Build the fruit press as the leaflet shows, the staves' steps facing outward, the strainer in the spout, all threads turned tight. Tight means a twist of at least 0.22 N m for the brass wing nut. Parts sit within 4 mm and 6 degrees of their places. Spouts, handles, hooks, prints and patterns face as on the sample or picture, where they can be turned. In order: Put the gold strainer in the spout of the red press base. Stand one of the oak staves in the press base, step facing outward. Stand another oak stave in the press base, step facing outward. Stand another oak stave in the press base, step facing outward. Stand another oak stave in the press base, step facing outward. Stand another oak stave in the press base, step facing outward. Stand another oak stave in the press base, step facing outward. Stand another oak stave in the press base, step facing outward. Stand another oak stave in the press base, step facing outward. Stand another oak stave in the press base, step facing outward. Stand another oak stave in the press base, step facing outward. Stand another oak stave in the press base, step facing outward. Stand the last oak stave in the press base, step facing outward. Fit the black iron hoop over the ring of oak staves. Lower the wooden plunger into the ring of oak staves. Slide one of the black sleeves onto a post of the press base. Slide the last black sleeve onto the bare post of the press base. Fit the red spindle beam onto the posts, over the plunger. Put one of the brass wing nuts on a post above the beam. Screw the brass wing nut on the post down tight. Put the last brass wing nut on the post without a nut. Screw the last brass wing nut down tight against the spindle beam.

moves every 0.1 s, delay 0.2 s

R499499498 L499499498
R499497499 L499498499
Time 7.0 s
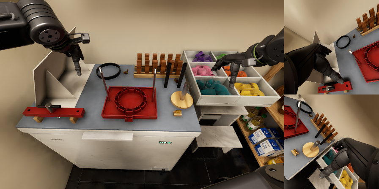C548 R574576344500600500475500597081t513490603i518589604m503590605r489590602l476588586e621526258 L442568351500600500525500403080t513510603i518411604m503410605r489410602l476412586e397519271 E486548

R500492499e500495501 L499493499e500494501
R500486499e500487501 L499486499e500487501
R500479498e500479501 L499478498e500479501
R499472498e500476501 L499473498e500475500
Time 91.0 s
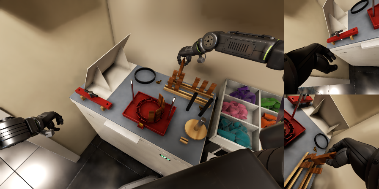C553 R553611392510598517415499553009t513525604i520547606m505547605r492536547l482535543e601548308 L409631309500600500511500401014t512474604i520447605m506447606r491467556l482467550e372552231 E483552

R476491493500468500500e478505518
R476495492500468501500e477506517
R477501489500468501500
R478510485500468501500
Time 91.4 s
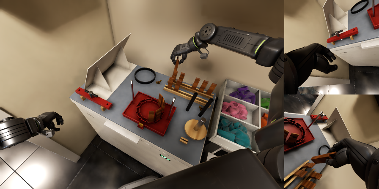C553 R544608390502598520401499516009t513525604i520547606m505547605r492536547l482535543e596550313 L409631309500600500511500401014t512474604i520447605m506447606r491467556l482467550e372552231 E483552

R479518481501468500500
R480526477501468500500
R480531475502468501500t500512497i498494498m500495498
R480533474501468501500t500511497i498495498e477516510
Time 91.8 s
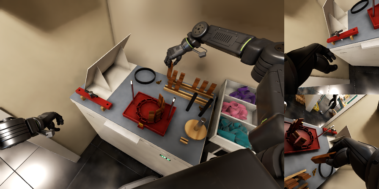C553 R536611385493598519403498477009t513525604i520547606m505547605r492536547l482535543e588554318 L409631309500600500511500401014t512474604i520447605m506447606r491467556l482467550e372552231 E483552

R480533475502469501500t500510497
R480533475502469501500m499495498
R481533475502470501500
R483532477501471500500
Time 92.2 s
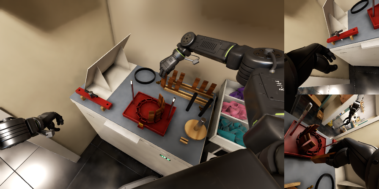C553 R528622377485598517419498441010t512525605i519548606m506547606r492536547l482535543e581560321 L409631309500600500511500401014t512474604i520447605m506447606r491467556l482467550e372552231 E483552

R485530481501476500500
R489526485501482500500
R493521490501489500500
R497514494500494500500
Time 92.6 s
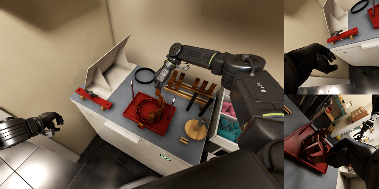C553 R522634369479597512445499416010t512525604i519548606m505548606r492536547l482535543e573566323 L409631309500600500511500401014t512474604i520447605m506447606r491467556l482467550e372552231 E483552

R500509497
hold
hold
hold
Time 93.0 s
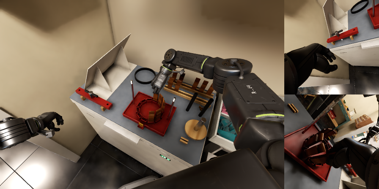C553 R520641366478597510454499411010t512525604i519548606m505548606r492536547l482535543e569570323 L409631309500600500511500401014t512474604i520447605m506447606r491467556l482467550e372552231 E483552

hold
R501500499501500501500
R501502498501500502500
R501503498
R501504498
R501505499
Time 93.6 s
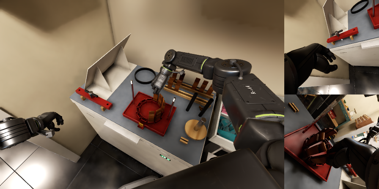C553 R520641366477597510454499411010t512525604i519548606m505548606r492536547l482535543e569571323 L409631309500600500511500401014t512474604i520447605m506447606r491467556l482467550e372552231 E483552

R501505499
R500506499e493501501
R501506499
R500505499
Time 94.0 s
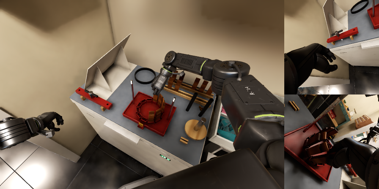C553 R520643366476597510454498411010t512525604i519548606m505548606r492536547l482535543e568572323 L409631309500600500511500401014t512474604i520447605m506447606r491467556l482467550e372552231 E483552

R501505498
R501506498
R501506499
R500506499
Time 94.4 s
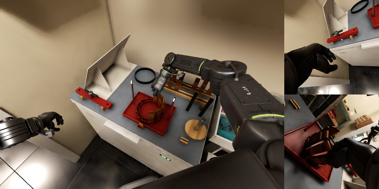C553 R520645366476597510454498411010t512525604i519548606m505548606r492536547l482535543e567572323 L409631309500600500511500401014t512474604i520447605m506447606r491467556l482467550e372552231 E483552

R500505499
hold
R501501498
hold
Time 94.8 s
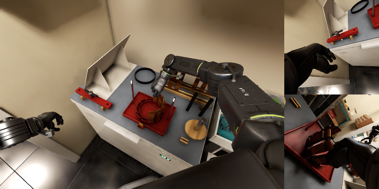C553 R520648366476597510454498411010t512525604i519548606m505548606r492536547l482535543e565574323 L409631309500600500511500401014t512474604i520447605m506447606r491467556l482467550e372552231 E483552

hold
hold
Rt500508498i500496499m500496499
Rt500503499i500499499m500498499
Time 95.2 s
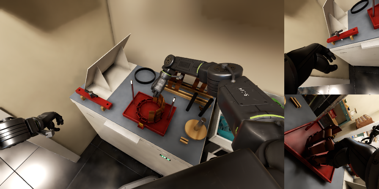C553 R520648366476597511454499411010t512525604i520548606m505548606r492536547l482535543e565574323 L409631309500600500511500401014t512474604i520447605m506447606r491467556l482467550e372552231 E483552

Rt500499500i500501500m500501500
Rt500499500
Rt500498500i499502500m500502500
Rt500498500i500502500m500503500
Rt500495500i500506500m500506500r500500501l500500501
Rt500495500i500509500m500510499r500499504l500499503
Rt500497500m500507499r500499503
Rt501500500i500504500r500499505l501498504
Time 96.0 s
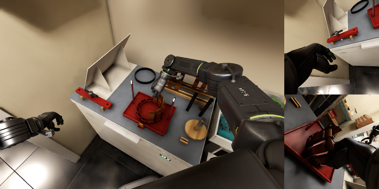C553 R520648366477597511454499411018t512521605i519552606m505552606r492536547l482535543e565574323 L409631309500600500511500401014t512474604i520447605m506447606r491467556l482467550e372552231 E483552

Rr500499504l500500503
Rt500501500r500499504
Rl500500501
Rl500500501
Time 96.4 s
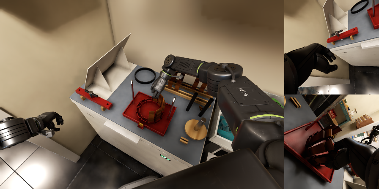C553 R520648366477597511454499411027t513519605i519559606m505559605r492534553l482533547e565574323 L409631309500600500511500401014t512474604i520447605m506447606r491467556l482467550e372552231 E483552

R501498499r500500501
R500492499502501499500
R500485498503502499500l501499501
R501473498504505499500
R501462497504508499500
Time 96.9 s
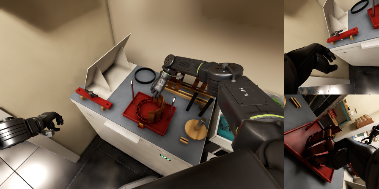C553 R520648366477597511454499411027t512519605i519559606m505559605r492534555l481534549e566573323 L409631309500600500511500401014t512474604i520447605m506447606r491467556l482467550e372552231 E483552

R501451496503515500500e536470494
R501445496503521501500e539468490
R502442496502527503500e541470485
R502441495501529504500e540471481
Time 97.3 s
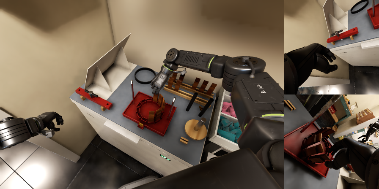C553 R520636366480596518446505416027t512519605i519559606m505559605r492534556l482533550e577565321 L409631309500600500511500401014t512474604i520447605m506447606r491467556l482467550e372552230 E483552

R502440496501531505500e536474480
R502441496500531505500e532474480 Le500503500
R508446500500531504500
R516454505501531503500
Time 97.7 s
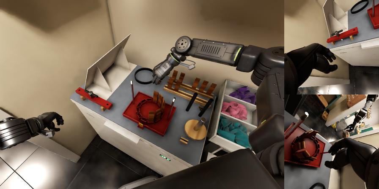C553 R521615365485595527420504440027t512519605i519559606m505559605r492534556l482533550e592555315 L409631309500600500511500401014t512474604i520447605m506447606r491467556l482467550e372552231 E483552

R529464514501531501500
R540474522501531500500
R549482528501531499500
R554486531502531498500e513492485
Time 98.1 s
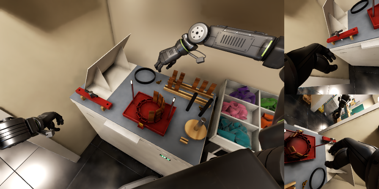C553 R526598368493594533403502475027t512519605i519559606m505559605r492534556l482533550e602547308 L409631309500600500511500401014t512474604i520447605m506447606r491467556l482467550e372553231 E483552

R556487532502531497500
R557487532501531497500
R556487532501531496500
R556488533501530496500
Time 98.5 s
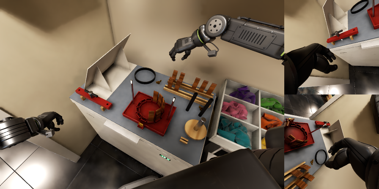C553 R545592379507594534401503513027t512519605i519559606m505559605r492534556l482533550e607545302 L409631309500600500511500401014t512474604i520447605m506447606r491467556l482467550e372553231 E483552

R556488533502530496500
R557488533502531496500
R557488534502531496500e490492510
R556488533502531496500e486491515
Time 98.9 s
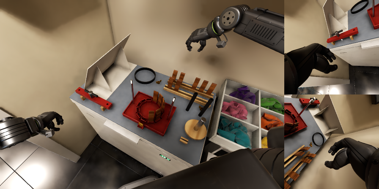C553 R565587391523593529413506548027t512519605i519559606m505559605r492534556l482533550e608544301 L409631309500600500511500401014t512474604i520447605m506447606r491467556l482467550e372553231 E483552

R552494528502531496500e485493516
R548504520502531495500e487496513
R539520508502530495500
R530534497503530494500
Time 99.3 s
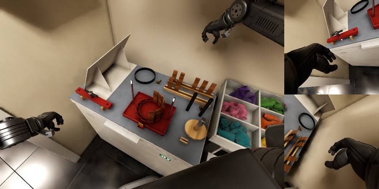C553 R585584402535592519438508578027t512519605i519559606m505559605r492534556l482533550e604541305 L409631309500600500511500401014t512474604i520447605m506447606r491467556l482467550e372553231 E483552

R523548487503530494500
R518556481503529494500
R515560478503529494500
R514561477503529494500
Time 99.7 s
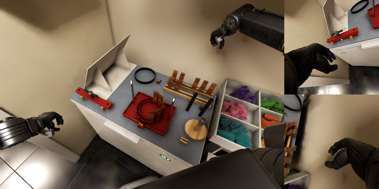C553 R598594403546589506471508595027t512519605i519559606m505559605r492534556l482533550e603543306 L409631309500600500511500401014t512474604i520447605m506447606r491467556l482467550e372553230 E483552

R515561477503529494500
R515561476503530494500e483520514
R515560477503529495500e478524518
R514559478503527495500e474527519
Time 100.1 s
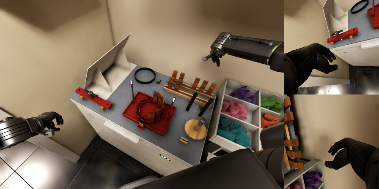C553 R604616395551585491507506600027t512519605i519559606m505559605r492534556l482533550e601550308 L409631309500600500511500401014t512474604i520447605m506447606r491467556l482467550e372553231 E483552

R512556482502522496500
R509552486502517497500
R506543491501511498500
R503534494
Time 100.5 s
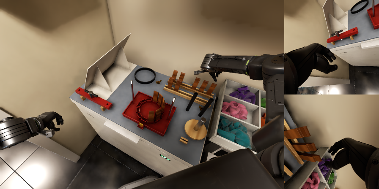C553 R609638387551583477539502592027t512519605i519559606m505559605r492534556l482533550e594559314 L409631309500600500511500401014t512474604i520447605m506447606r491467556l482467550e372553230 E483552

R501522497
R500513498
R499506498
hold
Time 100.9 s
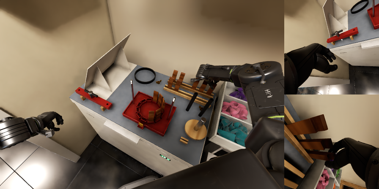C553 R611651385550582472548500588027t512519605i519559606m505559605r492534556l482533550e587568316 L409631309500600500511500401014t512474604i520447605m506447606r491467556l482467550e372553230 E483552

hold
R500499499
hold
Rt500503500i501497500m500498500
Rt500505500i501494500m500495500
Rt500505500i500494500
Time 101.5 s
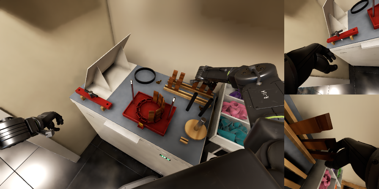C553 R611653385550582472548500588027t512519605i519559606m505559605r492534556l482533550e586570316 L409631309500600500511500401014t512474604i520447605m506447606r491467556l482467550e372553230 E483552

Rt500505500i500494500m500495500
Rt500504500i500494500m500495500
Rt500504500i500494500m500495500
Rt500501500i500498499m500495500
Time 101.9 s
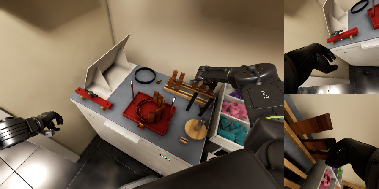C553 R611653385550582472548500588016t513525605i520552606m505554605r492534556l482533550e586570316 L409631309500600500511500401014t512474604i520447605m506447606r491467556l482467550e372553230 E483552

Rt500500499m500495500
Rt501506498i499495498m500499499
Rt501513497i499493499m500498498r500500498l500500499
Rt501517495i498492498m499496497l500500498
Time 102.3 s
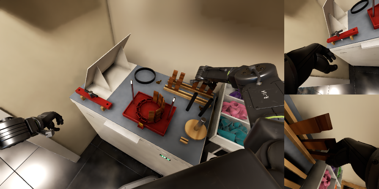C553 R611653385550582472548500588012t512525605i520549605m505549606r492534556l482533550e586570316 L409631309500600500511500401014t512474604i520447605m506447606r491467556l482467550e372553230 E483552

Ri498491497m499495497r500500497l501500498
Rm500494497l501500498
Rr500500498l501500498
Rr500500498l500500498
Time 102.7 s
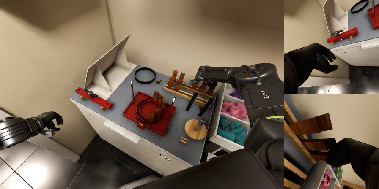C553 R611653385550582472548500588009t512527604i520549606m505549605r492534553l482533548e586570316 L409631309500600500511500401014t512474604i520447605m506447606r491467556l482467550e372553230 E483552

hold
Rr500500498l500500498
R500497499
R500494499r500500498l500501498
R500485498500499500500
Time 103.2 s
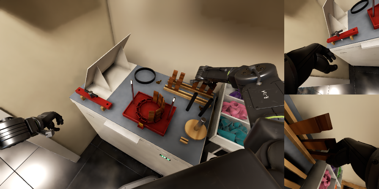C553 R611653385550582473548500588009t512527604i520548606m506549605r492533551l482533545e586570316 L409631309500600500511500401014t512474604i520447605m506447606r491467556l482467550e372553230 E483552

R499475496500497500500
R498461494500493500500r500501499l500501499e526469490
R497450492499488499500e533463483
R495441490498483499500e538462475
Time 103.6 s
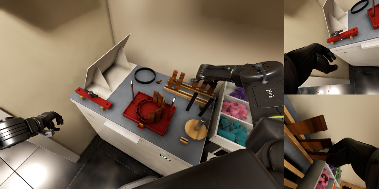C553 R611649384551582473547500588009t512527604i520548606m506549605r492533549l482534543e589566315 L409631309500600500511500401014t512474604i520447605m506447606r491467556l482467550e372553230 E483552

R494437487498479499500e541467468
R489438486498478500500t503514495r499501499
R484443483498478500500
R472454480497479501500
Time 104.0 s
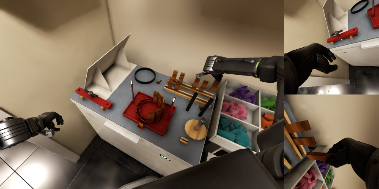C553 R609630382556581482529501596009t512527604i520548606m506549605r492534548l482535543e602553307 L409631309500600500511500401014t512474604i520447605m506447606r491467556l482467550e372553230 E483552

R461466477497481501500
R450477475497482502500
R444484473497484503500
R441488472496484504500
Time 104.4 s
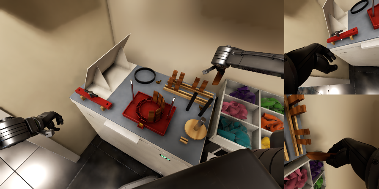C552 R600613376558581495504503600009t512527604i520548606m506549605r491535547l482535543e612549295 L409631309500600500511500401014t512474604i520447605m506447606r491467556l482467550e371553231 E483552

R439489471496484504500e496494504
R439489470496484504500
R439489470496485504500
R439490471496485504500
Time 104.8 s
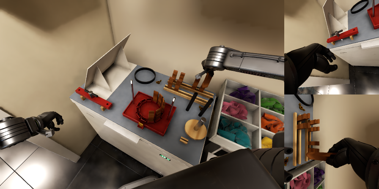C553 R580608367555583504483507598009t512527604i520548606m506549605r491535547l482535543e614548293 L409631309500600500511500401014t512474604i520447605m506447606r491467556l482467550e372553231 E483552

R439490471496484504500
R438490471496484504500e483489522
R439490471496484504500e480487524
R442495472497484504500e477489525
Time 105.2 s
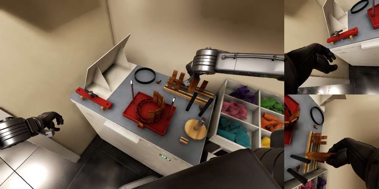C553 R558604357550586510465510593009t512527604i520548606m506549605r491535547l482535543e611546298 L409631309500600500511500401014t512474604i520447605m506447606r491467556l482467550e372553231 E483552

R448502474499483503500e478494523
R458516478501481502500
R469531482504479502500
R481548487507478501500
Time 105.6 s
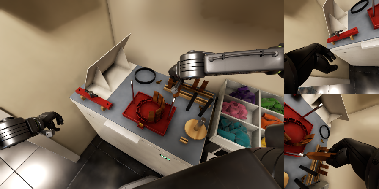C553 R538602348544588517446510584009t512527604i520548606m506549605r491535547l482535543e603542306 L409631309500600500511500401014t512474604i520447605m506447606r491467556l482467550e372553231 E483552

R490559490510477501500
R495564491510477500500
R498562492510478500500
R498553493508482500500
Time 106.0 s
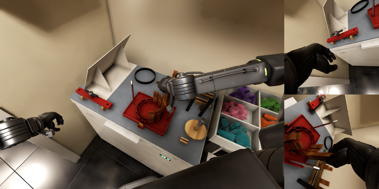C553 R529617344537586535427504568009t512527604i520548606m506549605r491535547l482535543e601550309 L409631309500600500511500401014t512474604i520447605m506447606r491467556l482467550e372553231 E483552

R499543494505487500500
R500529496503493500500
R500518498e500514498
hold
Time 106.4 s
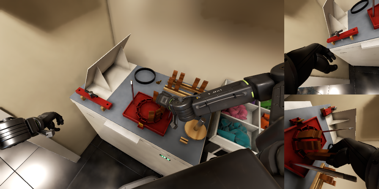C553 R527636342528582551413499550009t512527604i520548606m506549605r491535547l482535543e600560309 L409631309500600500511500401014t512474604i520447605m506447606r491467556l482467550e372553231 E483552

hold
R501500499
hold
hold
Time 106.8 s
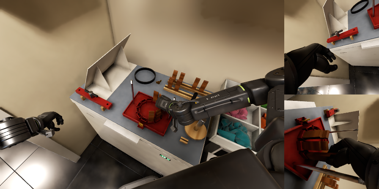C553 R527640342526581552412498547009t512527604i520548606m506549605r491535547l482535543e600563308 L409631309500600500511500401014t512474604i520447605m506447606r491467556l482467550e372553231 E483552

R500500499498500502500
R499501499496500503500
hold
hold
hold
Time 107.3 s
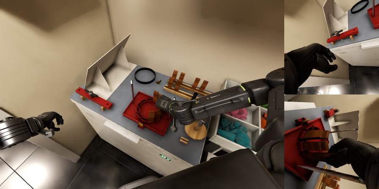C553 R527641342525583550412497548009t512527604i520548606m506549605r491535547l482535543e600563308 L409631309500600500511500401014t512474604i520447605m506447606r491467556l482467550e372553231 E483552

hold
R499500499500501500500
R499501499
R499503499
R500504499
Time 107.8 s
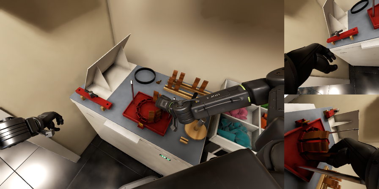C553 R527641342524584549412497548009t512527604i520548606m506549605r491535547l482535543e600563308 L409631309500600500511500401014t512474604i520447605m506447606r491467556l482467550e372553231 E483552

R501505499
R501505499t504514496m499494497r500501500
R500506499
R500506499
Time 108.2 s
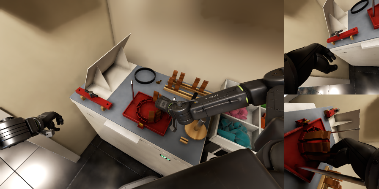C553 R527643342525584549413497548009t512527604i520548606m506549605r491535547l482535543e599564308 L409631309500600500511500401014t512474604i520447605m506447606r491467556l482467550e372553231 E483552

R500506499
R500506499
R500506499
R500506499
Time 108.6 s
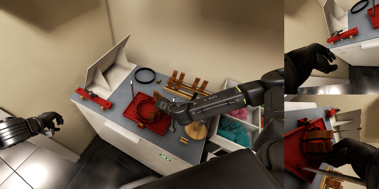C553 R526645342525584549413497548009t513527604i520548606m505549605r491536547l482535543e599565308 L409631309500600500511500401014t512474604i520447605m506447606r491467556l482467550e372553231 E483552

R501506499
R501505499
R501504499
hold
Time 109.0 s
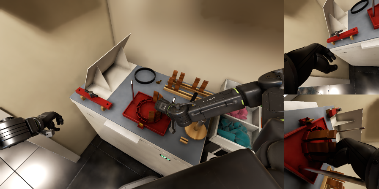C553 R526647342525584549413497548009t513527604i520548606m505549605r491536547l482535543e598567309 L409631309500600500511500401014t512474604i520447605m506447606r491467556l482467550e372553231 E483552

R500500499
hold
Rt502515495m499495498
Rt502511497i499494498m499496499
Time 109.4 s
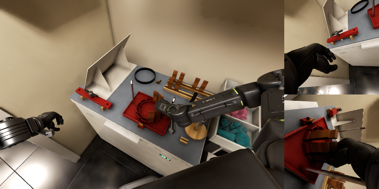C552 R526648342525584549413497548009t513527604i520548606m505549605r491536547l482535543e598567309 L409631309500600500511500401014t512474604i520447605m506447606r491467556l482467550e372553231 E483552

Rt501504499i500498499m500499499
Rt500499500i500501500m501500500
Rt501499500i500501500m501501500
Rt501498500i500502500m500502500
Rt501498500i500502500m500503500
Rt500495500i499507500m500506500r500499501l500500501
Rt500495500i499509500m500507500r500499504l501498502
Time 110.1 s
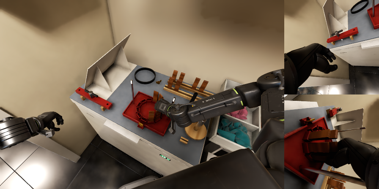C553 R526648342525584549413497548013t513525605i521550606m506551605r491536547l482535543e598567309 L409631309500600500511500401014t512474604i520447605m506447606r491467556l482467550e372553231 E483552

Rr500499503l500499503
Rt500499500i500503499r500499506
Rr500499504l500499505
Rr500500504
